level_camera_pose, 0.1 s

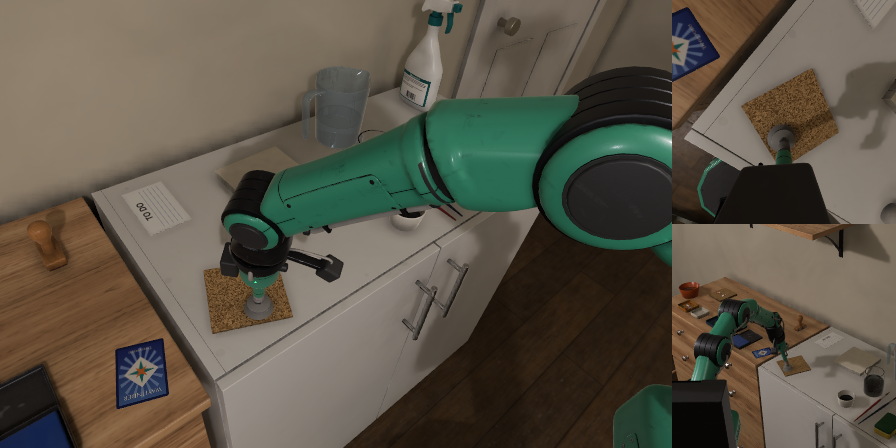R -66 588 407, -7 97 23, 10 -22 97, 0. Camera 1431, 7 70 72, 100 -9 0
R483647352493597523510478597000

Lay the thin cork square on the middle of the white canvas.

R483647352493597524510477597000
